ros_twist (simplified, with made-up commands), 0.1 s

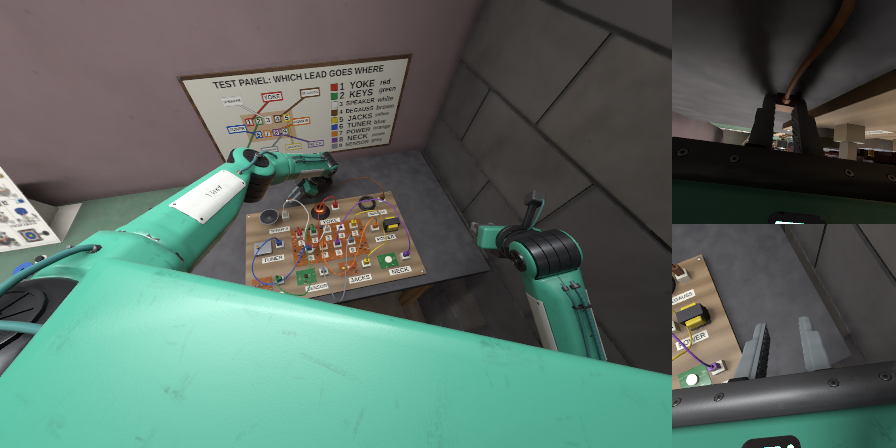R 499 -304 238, 70 0 -71, 10 -99 10, 30. L 654 305 16, -36 63 -69, -87 -49 0, 17. Base. Camera 122 12 740, 52 11 -85, 20 -98 0

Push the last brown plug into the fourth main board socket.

right_twist: {linear: {x: 0.000, y: 0.000, z: 0.000}, angular: {x: 0.00, y: 0.00, z: 0.00}}
right_gripper: {position: 0.030}
left_twist: {linear: {x: 0.000, y: 0.000, z: 0.000}, angular: {x: 0.00, y: 0.00, z: 0.00}}
left_gripper: {position: 0.000}
cmd_vel: {linear: {x: 0.000, y: 0.000}, angular: {z: 0.00}}
